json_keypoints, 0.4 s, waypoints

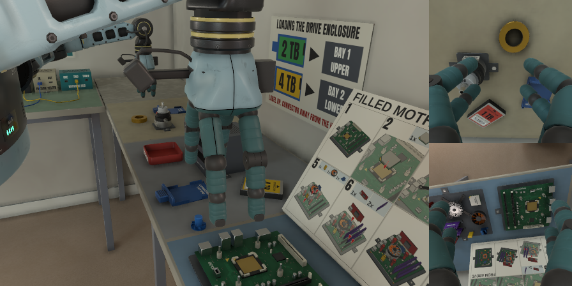R 420 -374 1073, 0 0 -100, 0 100 0, 112, tips 19 -66 131, 19 66 131, -19 66 131, -19 -66 131. L 401 579 941, 0 -1 -100, -15 99 -1, 51, tips 18 34 131, 19 -33 131, -19 -34 131, -19 33 131. Base. Camera 329 -697 1248, 24 90 -38, 97 -25 2
{"right": {"points": [420.0, -374.2, 1193.3, 419.7, -440.3, 1073.4, 419.8, -308.6, 1073.2], "thumb": [18.6, -65.9, 131.1], "index": [18.6, 65.7, 131.2], "middle": [-18.6, 65.7, 131.2], "ring": [-18.6, -65.7, 131.2]}, "left": {"points": [400.6, 579.9, 1060.9, 395.6, 614.3, 940.7, 406.2, 544.0, 941.1], "thumb": [18.4, 33.9, 131.1], "index": [18.6, -33.4, 131.1], "middle": [-18.6, -33.6, 130.9], "ring": [-18.6, 33.2, 130.8]}, "base": [0.0, 0.0, 0.000]}

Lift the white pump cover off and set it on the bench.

{"right": {"points": [420.1, -374.8, 1193.0, 420.0, -440.7, 1073.1, 420.0, -309.0, 1073.0], "thumb": [18.6, -65.8, 131.2]}, "left": {"points": [469.9, 529.1, 1044.7, 464.7, 563.9, 924.4, 475.5, 492.8, 924.9], "thumb": [18.3, 34.2, 131.4], "index": [18.6, -33.5, 131.1], "middle": [-18.6, -33.5, 130.9], "ring": [-18.6, 32.8, 130.9]}, "base": [0.1, -0.1, 0.000]}
